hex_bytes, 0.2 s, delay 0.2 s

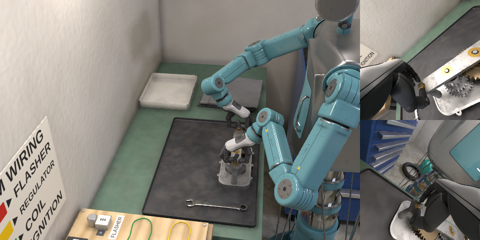R 208 980 1387, 1 100 0, 95 -1 -31, 10, tips 18 29 106, 18 64 108, 7 43 74. L 169 979 1180, 1 100 0, 100 -1 -4, 10, tips 17 -29 107, 17 -65 108, 6 -44 74. Base. Camera 1089, -1 56 83, 100 3 0

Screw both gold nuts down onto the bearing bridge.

8008008007FB8048F9F8180080D8008008008008008008007FE7FA8038017FF907F758008008008088047FC800800800800800800
